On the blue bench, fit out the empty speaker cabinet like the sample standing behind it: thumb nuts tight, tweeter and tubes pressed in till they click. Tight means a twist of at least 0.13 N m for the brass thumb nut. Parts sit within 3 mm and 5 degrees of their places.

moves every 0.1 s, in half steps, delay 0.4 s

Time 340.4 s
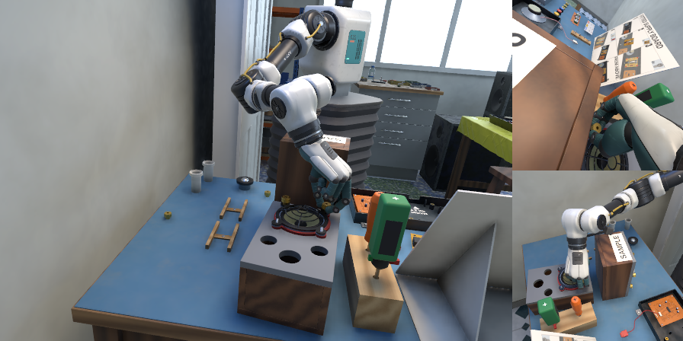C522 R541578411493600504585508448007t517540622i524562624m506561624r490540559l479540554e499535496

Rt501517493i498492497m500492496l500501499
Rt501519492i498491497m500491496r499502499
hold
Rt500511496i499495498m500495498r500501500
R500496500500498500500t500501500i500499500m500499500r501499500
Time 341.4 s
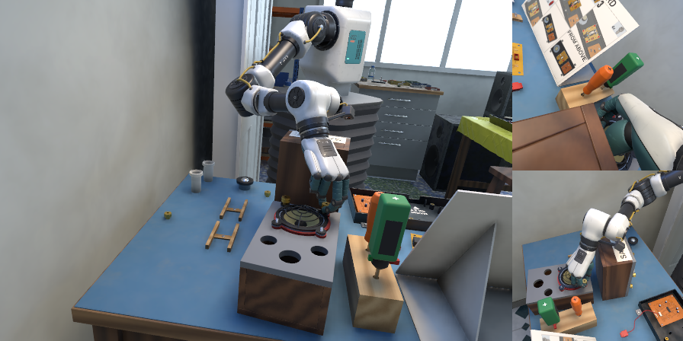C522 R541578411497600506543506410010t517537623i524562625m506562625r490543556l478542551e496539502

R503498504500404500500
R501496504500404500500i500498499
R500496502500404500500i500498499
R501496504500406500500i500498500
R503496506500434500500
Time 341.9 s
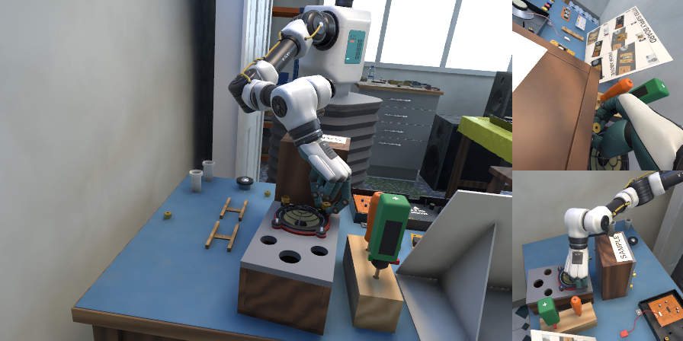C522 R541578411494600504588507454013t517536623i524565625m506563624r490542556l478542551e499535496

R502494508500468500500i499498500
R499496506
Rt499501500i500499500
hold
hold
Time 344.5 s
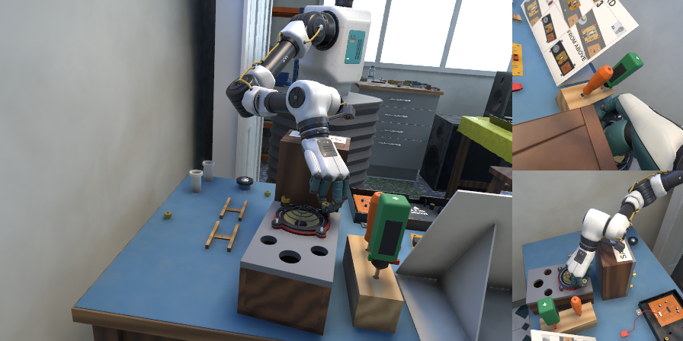C522 R541578411497600506541506409008t515538623i524561625m505561624r490542556l478541551e497540502

R500496500500404498500
R500498502500404498500
R500496502500404500500i500499499m500498500
R500496502500404502500
R503496504498406500500i500498499
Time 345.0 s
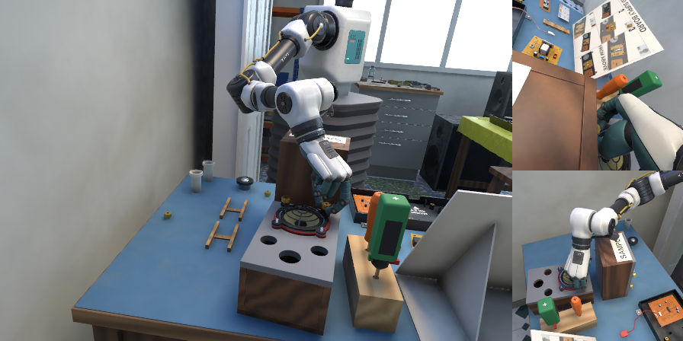C522 R541578411494600505579508439014t516535623i524564625m505563624r490541556l478541551e497536498

R503496506500430500500
Rt499500500
Ri500499500
hold
Ri500500501
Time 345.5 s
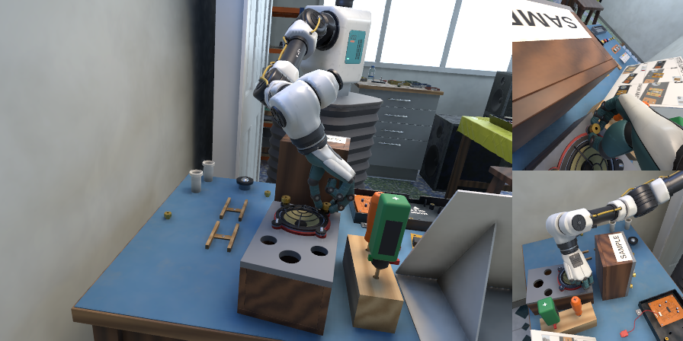C522 R541578410493600499599507512013t516535623i524564624m505562624r490541556l478541551e516532485

Rt499501499
Rm500499499
Rt499502499i500500499
R499496506
hold
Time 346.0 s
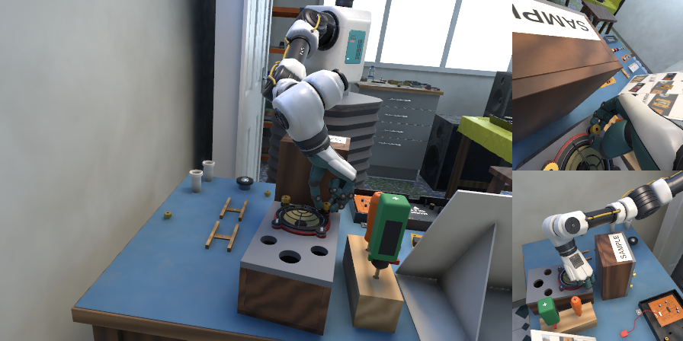C522 R541578410493600499598507520013t515535623i524563625m505562624r490541556l478541551e522530482

Rt500502500
Rt500496502i500501501m501503501r500499505l500498504
Rt501499501i499502501m501501501r500499509l501498508
Rt502508498i499496500m501496499r500500507l501499506
R501496504500502500500t503523490i498489496m500488495r500501501l501501501
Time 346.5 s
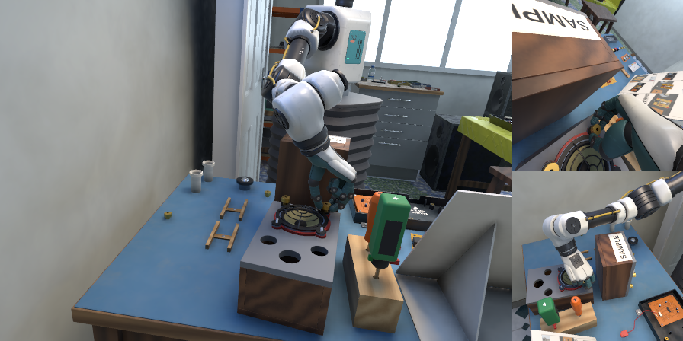C522 R541578410493600499598507520012t514535622i524563624m505562624r490541556l478541551e521530482

R500496502500516500500r500500497l501500497
R500496502498550500500t502517493i499493497m499491496r500500497l501500498
R501496504498582500500t502520491i499491497m499489495r500500497l500500498
R501494506498596500500t502525488i498487496m499487494r500500497l500500498
R503494504500598498500t503528485i498485494m499485492
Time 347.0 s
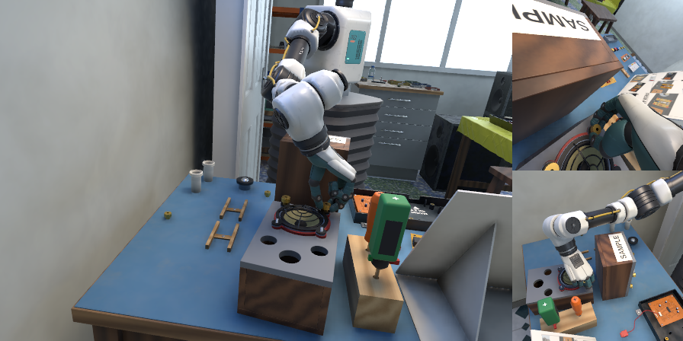C522 R541578410493600499598507519009t515537622i523561624m507562624r490541563l479540557e521530482

R503496504500596498500t502525487i498487495m499486493r500501497l500501498
R503494504498596498500t502525488m500487494l500501498
R504494501498592500500t501521491i497491497m501490496
R504494501500566500500i497490497r499501499l500501498
Rt501521491i498491497r499501499
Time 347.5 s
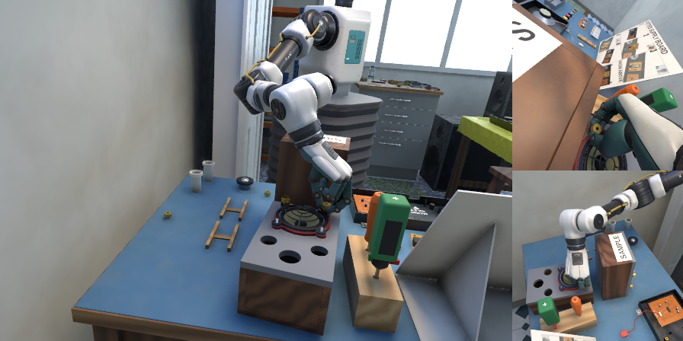C522 R541578411493600504589508455007t516539622i524561624m505560623r490540559l479540554e503535493

R502494500500508500500t501521490l500501499
Rt501520491m500490496r500501499
Rt500518492i498492497m500491496r500501499
R500496502500506500500t501522490i498491496m499490495
R500496502500522500500t501523489i498490496m499489495
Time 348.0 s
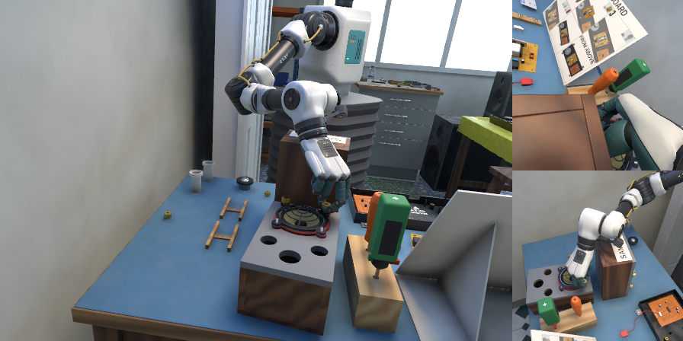C522 R541578411496600506554507416008t516538623i524561624m506561624r490542556l478541551e496538501

R500496502500528500500
R502494500500520500500t502527487i498486495m500486494
Rm500485494
hold
Ri497488496m499486494
Rt501521491i497491497m499490495
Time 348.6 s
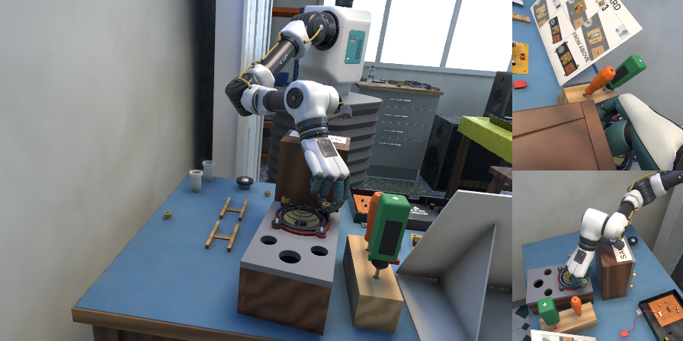C522 R541578411497600506545507411007t516538622i524561624m506560624r490543556l478542551e496539501

R500496502500498500500t500508497i499497499m500496498
R500496502500492500500t500499500i501501500m501501500
R500496502500464502500t500498500i501502500m501502500
R500496502500434502500
R500496502500412500500
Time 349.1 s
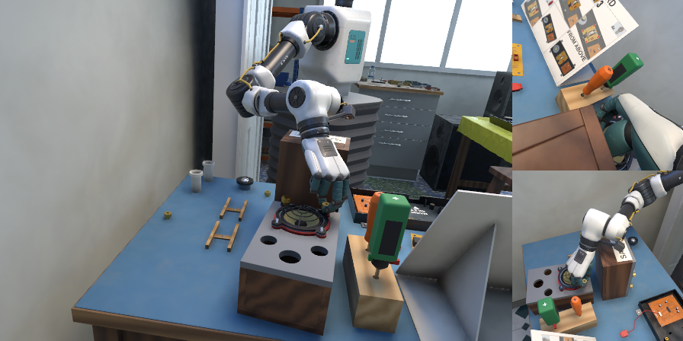C522 R541578411497600506542507409007t516537623i524560624m506560624r490543556l478542551e497540502

R500496502502404500500
R502496502502402500500i500499499
R503498504500402500500
R503498504500404500500
R501496504498404500500
